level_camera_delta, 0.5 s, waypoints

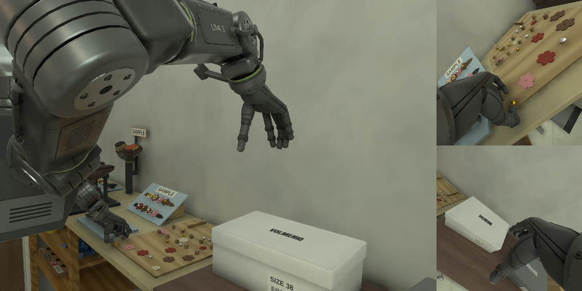R 78 76 614, 0 100 0, 73 0 68, 81, tips 13 -10 103, 18 89 104, 3 90 105, -11 90 102, -24 88 86. L -333 477 1072, 0 100 0, -74 0 -67, 15, tips 14 -21 90, 14 -61 91, 5 -36 62, -8 -34 55, -18 -33 50. Base. Camera 494, 0 13 99, 100 -2 0

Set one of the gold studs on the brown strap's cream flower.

R500500500500500500500 L499510500500500500495t501497499i501509499m500500499r500500500l499500500 B500500500
